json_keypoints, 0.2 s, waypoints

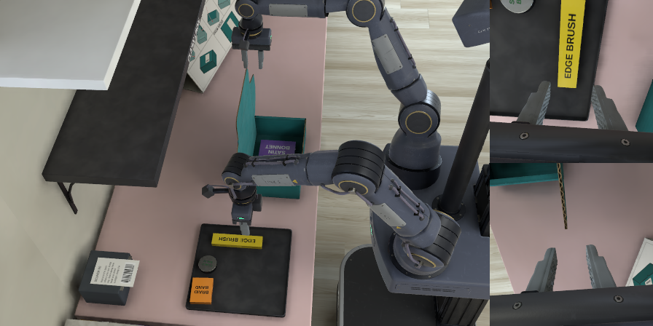R 544 -362 217, 1 1 -100, 100 -2 1, 34. L 515 131 106, 0 0 -100, -1 -100 0, 49. Base. Camera 328 942 1412, 13 -61 -78, -99 -12 -7
{"right": {"points": [542.3, -363.0, 336.8, 516.7, -361.4, 216.5, 571.0, -362.5, 217.2]}, "left": {"points": [515.7, 131.2, 226.3, 514.8, 96.6, 106.4, 515.7, 165.5, 106.2]}, "base": [0.0, 0.0, 0.000]}

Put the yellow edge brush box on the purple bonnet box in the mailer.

{"right": {"points": [542.8, -363.4, 336.4, 517.2, -361.7, 216.0, 571.5, -362.9, 216.7]}, "left": {"points": [553.0, 133.0, 210.4, 553.1, 98.9, 90.2, 553.3, 167.8, 90.5]}, "base": [-0.1, -0.2, 0.000]}
